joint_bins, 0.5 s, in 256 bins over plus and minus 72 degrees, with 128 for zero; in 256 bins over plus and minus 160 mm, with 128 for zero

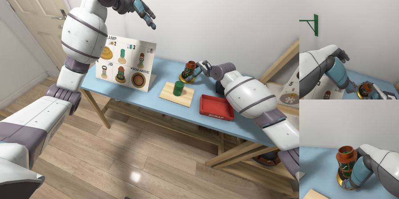R joints 78 33 -52 82 53 -43 53, 917 -65 44, 8 61 -79, 100 -7 6, 81, tips 21 9 153, 35 110 154, 9 111 154. L joints 77 33 -15 104 52 -80 65, 850 194 372, 24 -73 -64, -95 -31 0, 99, tips 21 2 153, 30 -118 155, 6 -118 154. Torso joints 423. Base. Camera 213 20 569, 60 18 -78, 28 -96 0

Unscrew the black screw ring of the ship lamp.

139 116 132 91 193 104 34 140 128 129 128 128 128 128 128 128 128 128 128 128 128 128 128 128 212 128 128 128 128 128 128 128 128 128 128 128 128 128
